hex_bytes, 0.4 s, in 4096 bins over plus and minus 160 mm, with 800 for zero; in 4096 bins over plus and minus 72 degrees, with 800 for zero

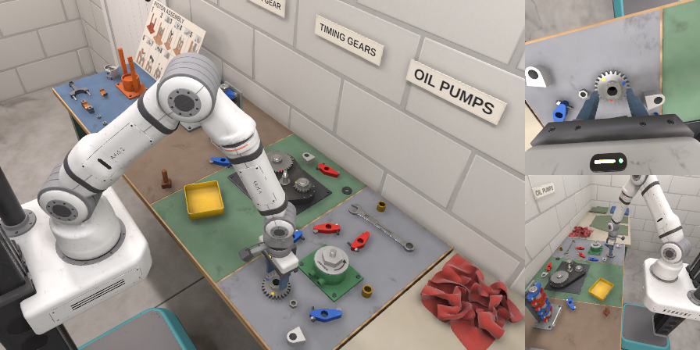R 49 958 649, 0 100 0, -52 0 85, 50. Base. Camera 1009, 1 68 73, 100 -1 0

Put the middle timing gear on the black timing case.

8007F29008008008008AA800800800
